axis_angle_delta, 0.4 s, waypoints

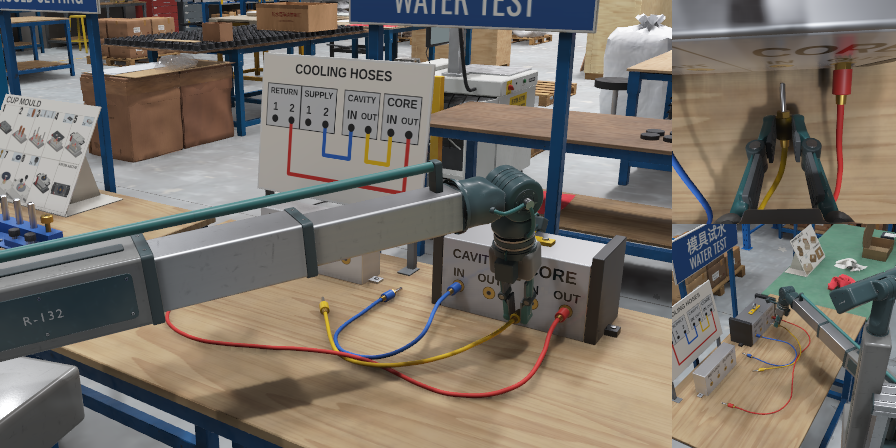R 715 625 60, 7 25 -97, 96 -27 0, 17. Base. Camera 812 -577 610, -31 90 -32, 95 32 -1

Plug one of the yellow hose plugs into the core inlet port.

position: 0.2 1.1 0.0; rotation: -0.89 -0.42 -0.15 0.2; gripper: 0.0
base: 0.0 0.0 0.0
